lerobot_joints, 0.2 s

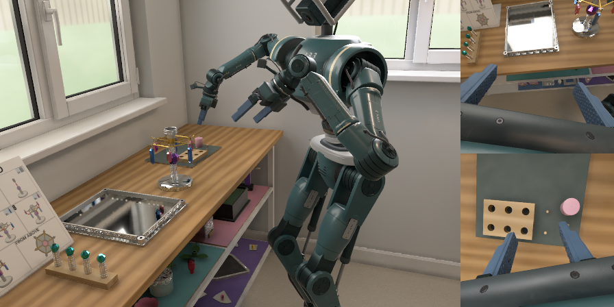R joints 61 104 -84 111 -106 50 41, 341 -551 164, 32 -15 -94, -44 -90 0, 60. L joints 28 52 -3 144 -109 91 -1, 388 194 356, 59 -43 -68, -76 -60 -27, 110. Torso joints 433. Base. Camera 792 1293 660, -29 -90 -33, -95 31 -3
{"right_j1.pos": 60.8, "right_j2.pos": 104.5, "right_j3.pos": -84.2, "right_j4.pos": 111.1, "right_j5.pos": -105.9, "right_j6.pos": 49.9, "right_j7.pos": 40.9, "right_grip.pos": 55, "left_j1.pos": 28.3, "left_j2.pos": 52.0, "left_j3.pos": -3.3, "left_j4.pos": 143.8, "left_j5.pos": -108.6, "left_j6.pos": 90.7, "left_j7.pos": -1.1, "left_grip.pos": 100, "t1.pos": 433.4, "forward.pos": 0.0, "left.pos": 0.0, "turn_left.pos": 0.0}

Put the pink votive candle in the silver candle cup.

{"right_j1.pos": 58.4, "right_j2.pos": 102.7, "right_j3.pos": -87.6, "right_j4.pos": 103.2, "right_j5.pos": -105.4, "right_j6.pos": 44.1, "right_j7.pos": 42.7, "right_grip.pos": 55, "left_j1.pos": 28.4, "left_j2.pos": 52.0, "left_j3.pos": -3.3, "left_j4.pos": 143.8, "left_j5.pos": -108.6, "left_j6.pos": 90.8, "left_j7.pos": -1.1, "left_grip.pos": 100, "t1.pos": 433.3, "forward.pos": 0.0, "left.pos": 0.0, "turn_left.pos": 0.0}
